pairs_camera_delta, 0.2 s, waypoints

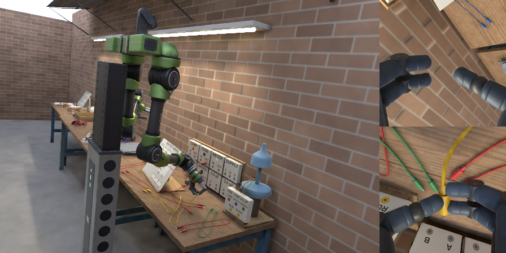R 61 412 1713, 23 96 18, -74 5 67, 2, tips 0 -8 126, 12 11 131, -12 11 130. L -317 -66 2208, 55 65 52, -83 37 41, 24, tips 0 21 130, 12 -20 131, -12 -20 131. Base. Camera 808, 13 -97 -19

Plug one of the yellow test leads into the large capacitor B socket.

R: position x=+7 y=-7 z=-16 rotation rx=-1.6 ry=+4.9 rz=-1.8 grip=-2 thumb thumb_x=+0 thumb_y=+18 thumb_z=-14 index index_x=+0 index_y=-18 index_z=-13 middle middle_x=+0 middle_y=-18 middle_z=-12 | L: position x=+0 y=+0 z=+0 grip=+1 thumb thumb_x=+0 thumb_y=+0 thumb_z=+0 index index_x=+0 index_y=+0 index_z=+0 middle middle_x=+0 middle_y=+0 middle_z=+0 | base forward=+0 left=+0 turn_left=+0.0
